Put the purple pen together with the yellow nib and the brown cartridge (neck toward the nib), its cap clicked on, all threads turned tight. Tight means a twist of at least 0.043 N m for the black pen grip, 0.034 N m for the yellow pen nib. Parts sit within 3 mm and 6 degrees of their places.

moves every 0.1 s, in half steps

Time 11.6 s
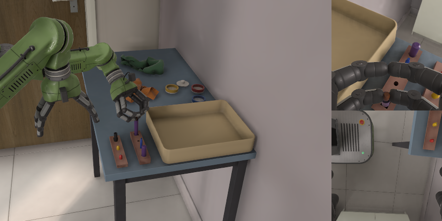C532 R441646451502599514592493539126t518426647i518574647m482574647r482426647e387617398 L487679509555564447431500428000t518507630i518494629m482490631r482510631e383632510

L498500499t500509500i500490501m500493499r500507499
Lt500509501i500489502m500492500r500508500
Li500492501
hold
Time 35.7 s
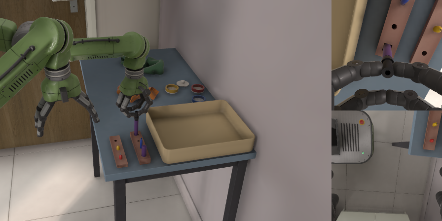C532 R441646451502599514592493539126t518426647i518574647m482574647r482426647e387617398 L482680517500600500410500456007t518511630i518489630m482494629r482506629e406612506

L514500502500614500500
L515500498500614500500
L516500496500612500500
L513500491500612500500
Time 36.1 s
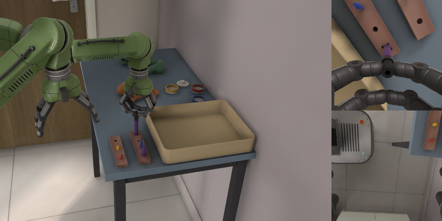C532 R441646451502599514592493539126t518426647i518574647m482574647r482426647e387617398 L486680517500600500408500539007t518511630i518489630m482494629r482506629e409614507

L510500488500614500500
L508500486500614500500
L505500483500614500500
L501500482500612500500
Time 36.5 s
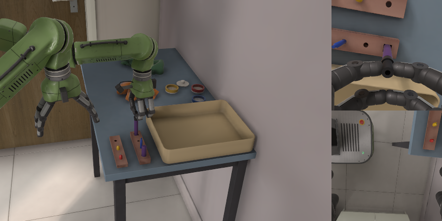C532 R441646451502599514592493539126t518426647i518574647m482574647r482426647e387617398 L488680514500600500470500595007t518511630i518489630m482494629r482506629e411615506

L499500483498614499500
L495500484498614499500
L490500484501614498500
L488500486501614498500
